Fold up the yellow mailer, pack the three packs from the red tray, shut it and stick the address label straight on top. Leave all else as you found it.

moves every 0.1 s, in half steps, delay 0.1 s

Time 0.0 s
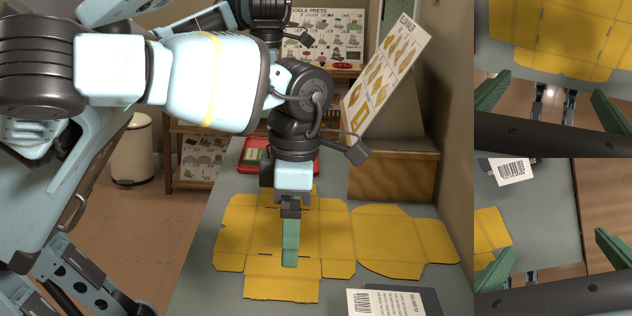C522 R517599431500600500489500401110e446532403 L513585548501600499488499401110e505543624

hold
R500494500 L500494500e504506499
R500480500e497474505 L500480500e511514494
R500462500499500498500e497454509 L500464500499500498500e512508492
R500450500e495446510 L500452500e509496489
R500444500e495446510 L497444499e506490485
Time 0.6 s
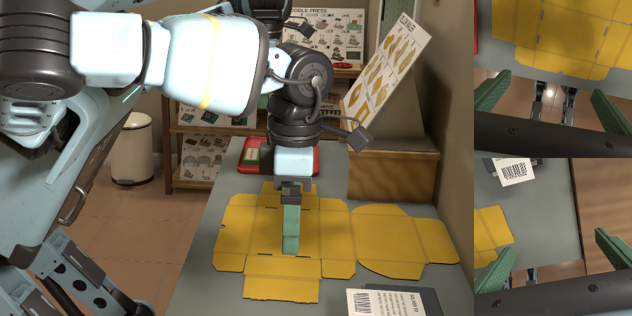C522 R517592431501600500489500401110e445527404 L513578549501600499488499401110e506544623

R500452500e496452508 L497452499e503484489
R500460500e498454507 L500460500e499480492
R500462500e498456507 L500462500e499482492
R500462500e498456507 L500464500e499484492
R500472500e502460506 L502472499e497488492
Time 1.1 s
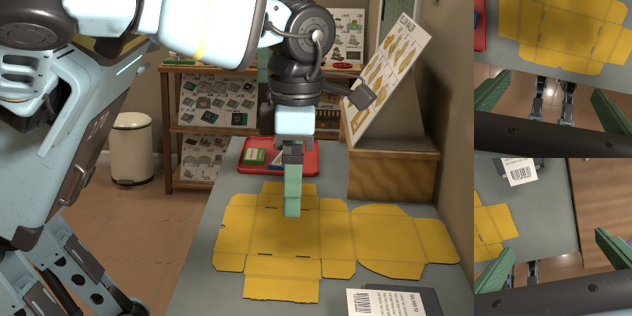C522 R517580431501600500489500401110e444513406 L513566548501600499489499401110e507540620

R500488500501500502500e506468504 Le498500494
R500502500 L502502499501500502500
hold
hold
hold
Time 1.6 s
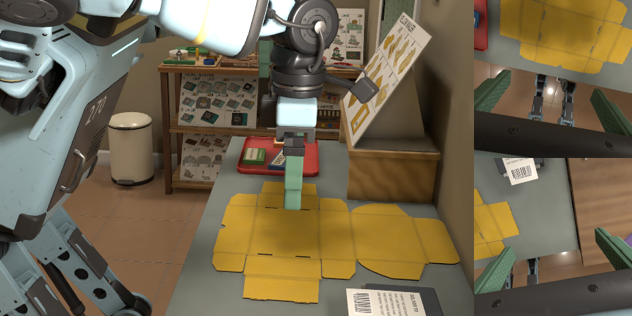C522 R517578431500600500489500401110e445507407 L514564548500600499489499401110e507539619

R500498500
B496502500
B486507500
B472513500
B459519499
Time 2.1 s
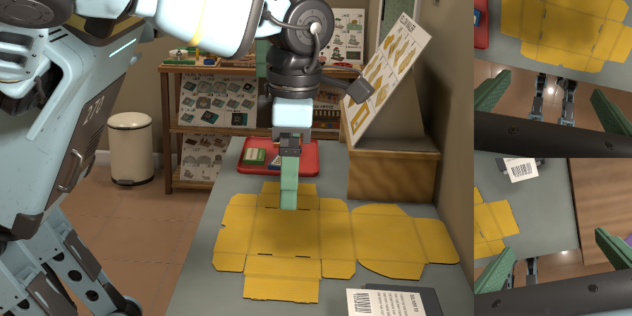C522 R514579433499600500489500401110e443507408 L511564550500600500489500401110e505539621

B453522499
B455521500
B462518500
B474512500
B489505500
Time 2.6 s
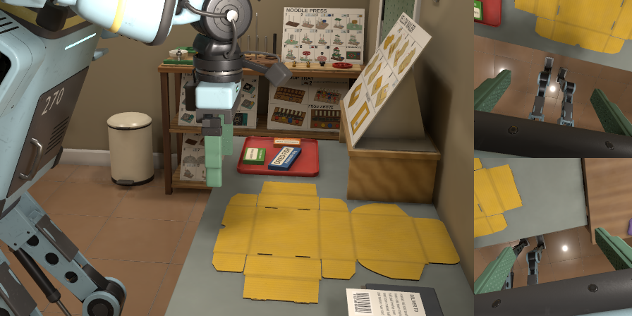C522 R491577447500600500489500401110e421507422 L488563564501600499488499401110e483539634

hold
hold
hold
hold
hold
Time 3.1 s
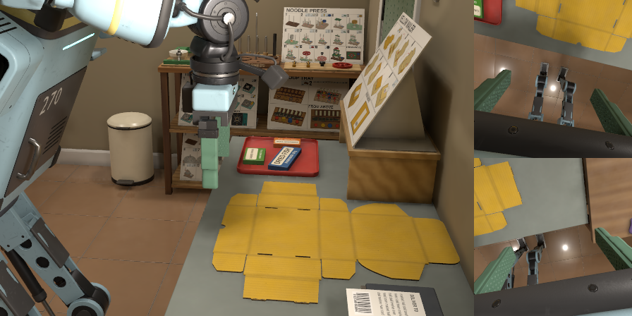C522 R491578447500600500489500401110e418507423 L488564564500600499488499401110e481539635

hold
L502500499
hold
hold
E501500
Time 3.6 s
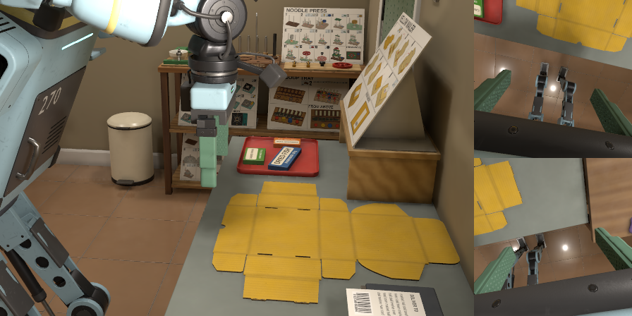C522 R490578448500600500489500401110e418507423 L487563565500600499488499401110e481539635

E516499
E541497
E563496
E568496
E551497
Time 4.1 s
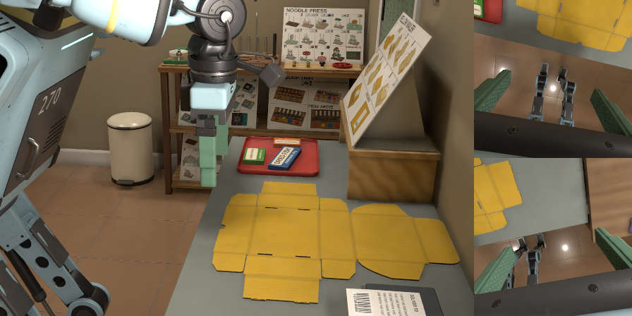C522 R490578448500600500489500401110e418507423 L487563565500600499488499401110e481539635

hold
hold
hold
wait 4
R500500498
R498500494
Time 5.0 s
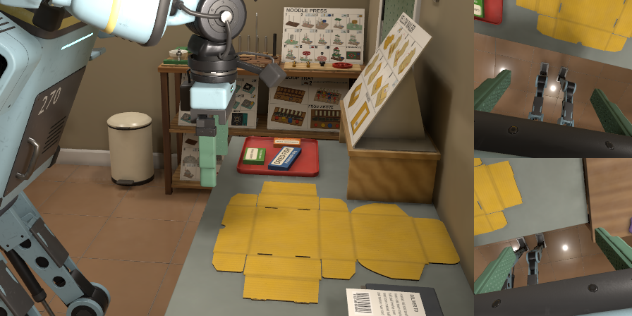C522 R490578448500600500489500401110e418507423 L487563565500600499488499401110e481539635

R494500486498502498500
R492500478
R488500470496502498500
R484502462496504498500e474498490
R482504456496504496500e470500488
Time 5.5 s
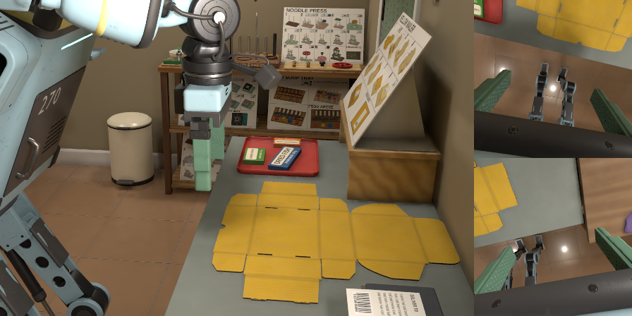C522 R488578443501600498488498401110e415508421 L487563565500600499488499401110e481539635

R477504452494504496500e464504484
R471508450494506496500e460508482
R469510446494506496500e458512482
R465514446496504496500e456516480
R463520448496504496500e452520479
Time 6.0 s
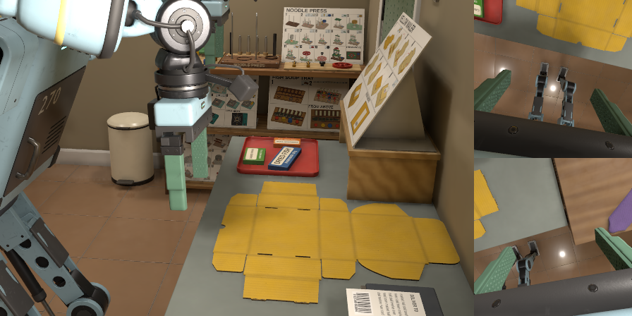C522 R482579429505600493483494402110e405509417 L487563565500600499488499401110e481539635

R461524450496502496500e452526479
R460532456498502498500e452534479
R462538462498500496500e452540479
R464544470500498496500e456542480
R468550482502496496500e460546482
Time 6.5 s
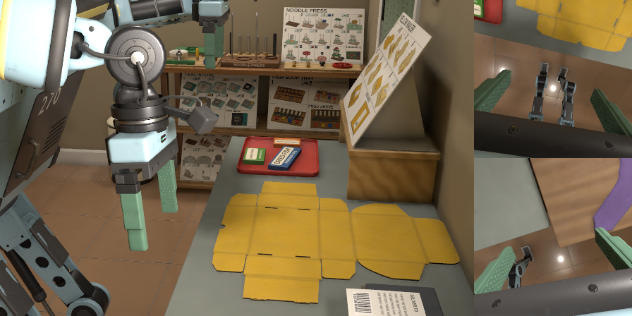C522 R471587416509599491480493402110e391518410 L487563565500600499488499401110e481539635

R474554494502492496500e466556482
R480558506502490496500e474560484
R488560518504486496500e480564486
R496562532504484494500e488568488
R504562546504480492500e494572490
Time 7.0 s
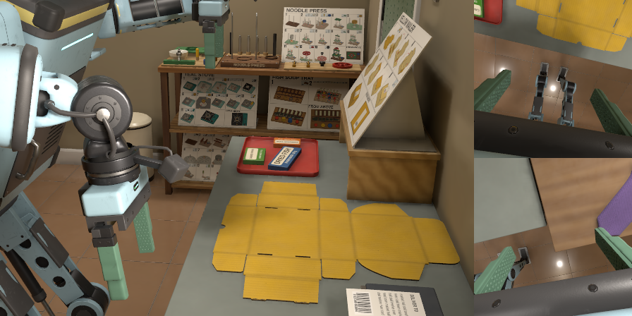C522 R465602415514599494488496401110e382534406 L487563565500600499488499401110e481539635

R513558558504476492500e504574492
R519554570504474492500
R525548580502472492500e524568498
R529542586502468492500e534566502
R533532594500464490500e546558506
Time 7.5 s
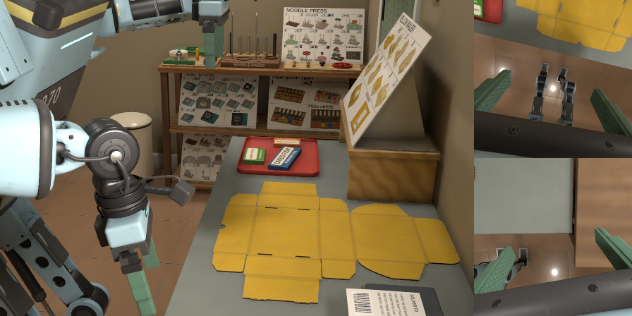C522 R468618431521598502511500401110e385553404 L487563565500600499488499401110e481539635

R531528598498464490500e550550507
R531518598496464488500e556542511
R529512598494462486500e558534513
R527506598492460486500e562526515
R525498594490460486500e566518517
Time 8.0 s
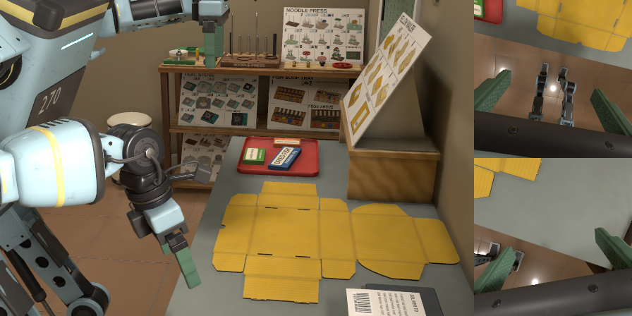C522 R476624458530595508544494410110e399567407 L487563565500600499488499401110e481539635

R521492590488462484500e566510519
R517490586488462484500e566502521
R515488580488462484500e564494521
R511486574486464484500e562490523
R507484568486466484500e558486523
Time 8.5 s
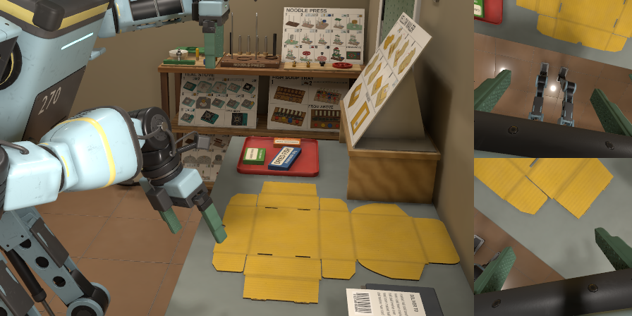C522 R482623482540591511571477434110e418569413 L487563565500600499488499401110e481539635

R505484560486468484500e554480523
R503488552486470484500e550478523
R500486546486472486500e544474522
R498486538486474488500e540474524
R498488532486476488500e534474520
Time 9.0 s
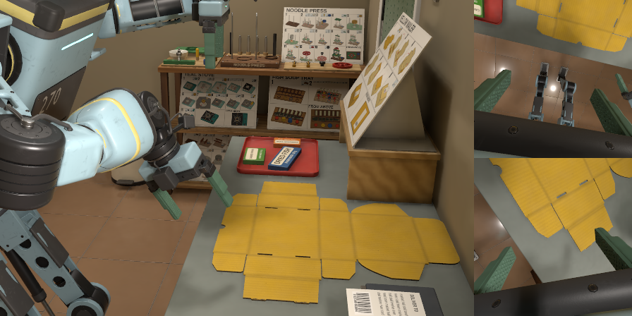C522 R483618499550586512583456465110e434562420 L487563565500600499488499401110e481539635

R496492528488480488500e530476518 L500502500
R498490522488482490500e528476520
R498492518490484492500e520480512
R498494514492488492500e516484512
R498494510494492494500e514484510
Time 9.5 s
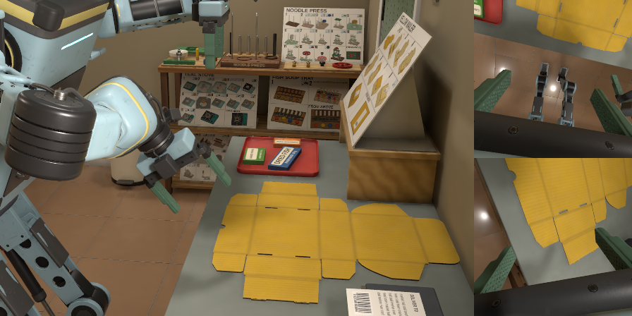C522 R482616506556582512583446484110e440557424 L487563565500600499488499401110e481539635

R498496508496492496500e510486508
Re504494504
R500500500498498500500
hold
R500500500
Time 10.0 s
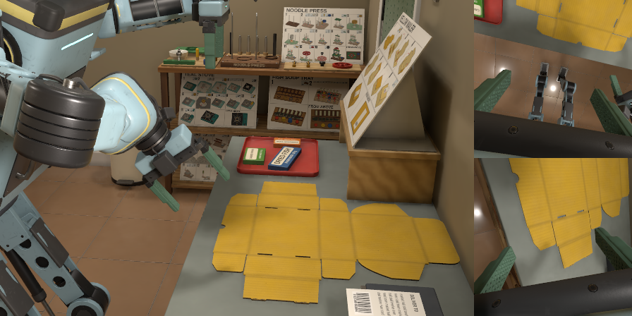C522 R482615507558580512581443491110e442554426 L487563565500600499488499401110e481539635

hold
R500500500500500500460 L500500500500500500460
R496504504500500500460 L510516494496508498460e498500506
R488512512500500500460 L526540484492522494460e496498512
R484516518500500500464 L536554478490530492460e496500514
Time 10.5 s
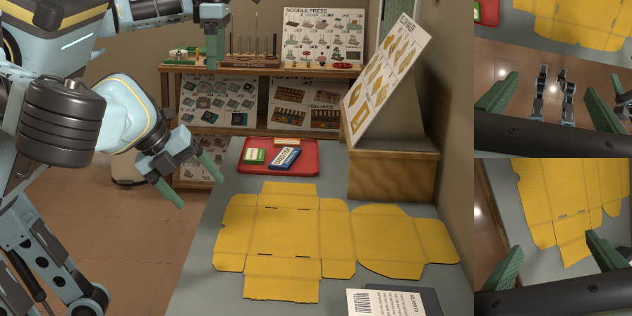C522 R481616508558580512581443491078e443554426 L489566563502600497484498401083e481539636

R486518518 L538556478488532492460e498516512
R486516516 L538556476486534490460e500532510
R484516518 L538558476486534490460e500536508
R484518518 L538558476488532492468e502542502
R486516518 L538556476488532490500e502550498
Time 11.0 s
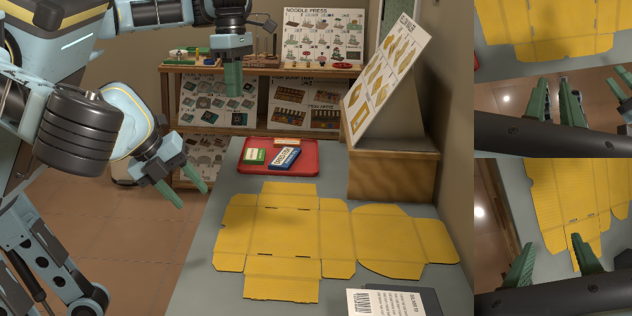C522 R476621513558580512581443491050e448560432 L500583556507598484451489414003e480547639

R484518516 L536556476488532490500e500554500
R484516516 L536554476486532490500
R484518516 L536556476486532490500
R486518518502500500500 L536556476488532490500
R486518518 L536556474488532492500
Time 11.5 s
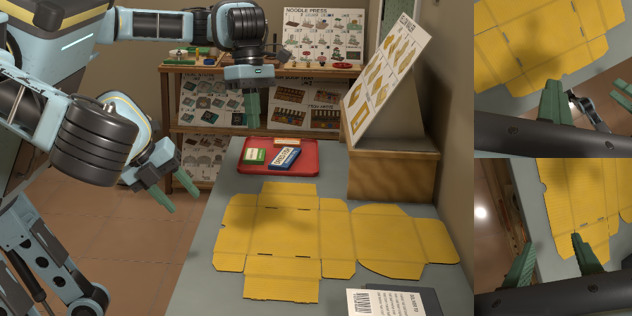C522 R472625517558580512581443491050e450564436 L510597551509595471428486432000e480558638

R484516518 L536556474486532492500
R484516516 L536556476486534490500
R484518516 L534554478488532490500
R484518516 L534554476488532490500
R484518518 L534556476486532490500
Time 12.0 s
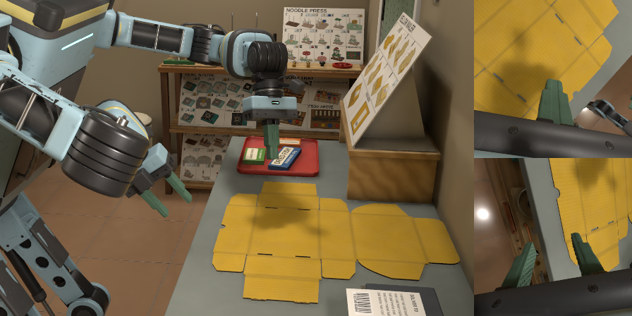C522 R468630522558581513582443490050e453570441 L520613544505591458410487460000e479569635

R486516518 L536554476488532490500
R484516518 L536554476488532490500e500524464
R484518516 L534554476488532490500
R484518516 L534556478488532490500
R486516518 L534556476488534490500
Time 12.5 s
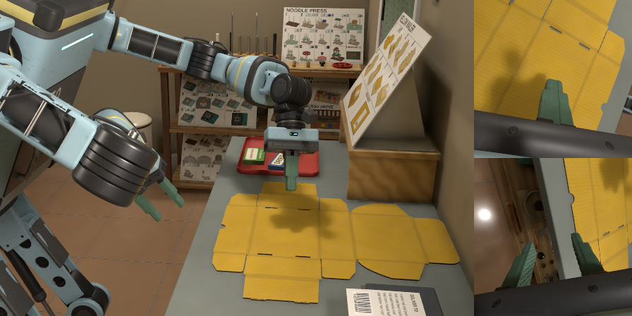C522 R464635527558581513581443490050e454577447 L529628537498585447401492491000e479577625

R484516518e506516526 L536554478488532490500
R488512512 L526538484490524492500
L510516492
hold
hold
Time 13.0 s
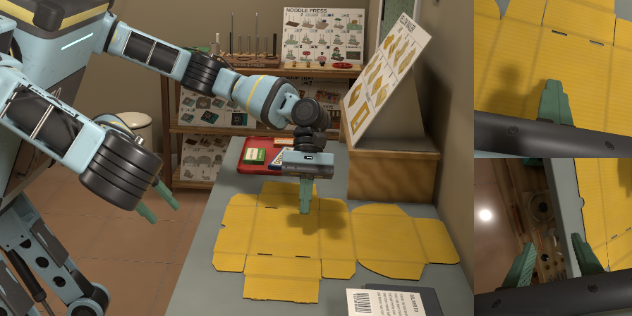C522 R461638530558581512581443490050e455581452 L535638533491581441401498512000e478582610

L500504500
L498528500
L496550498
L498550496
L500536498
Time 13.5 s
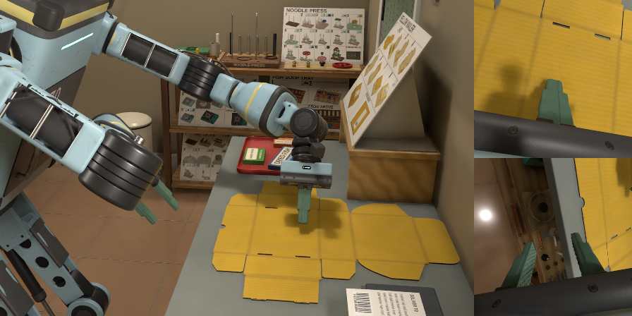C522 R461638530558581513582443490050e455580452 L535646533491581442401498512000e476585606

L500518500
L496514502
R502502500 L474514504
L450514507
L434514509e491520570
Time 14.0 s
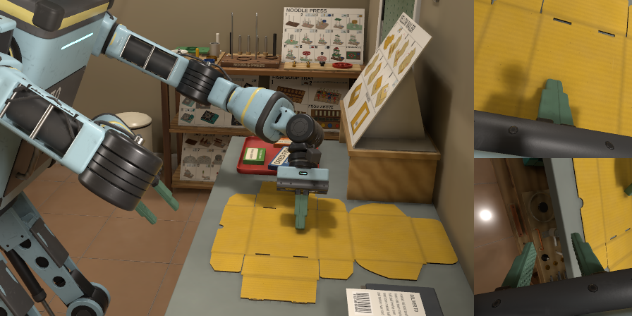C522 R461638530558581513582443490050e455580452 L532647533493580441401499511000e476586609

L430514511
L432514509
L430514509
L430514509
L430514511
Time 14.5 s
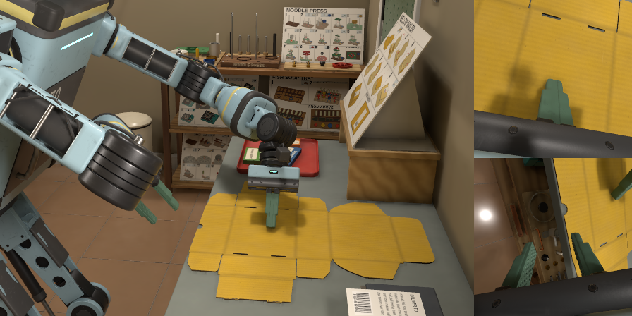C522 R461638530558581513582443490050e455581452 L516647535493581441401500511000e473590625

L432514511
L436514511
L454514506
hold
hold
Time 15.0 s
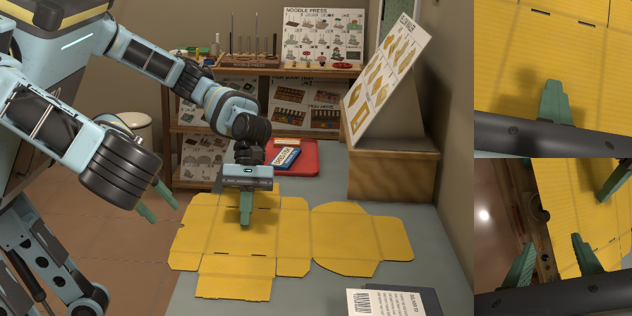C522 R461638530558581513582443490050e455581452 L504647536493580441401500511000e469592635

hold
R516514492
R532528484500498500500
R538532482
R536532486
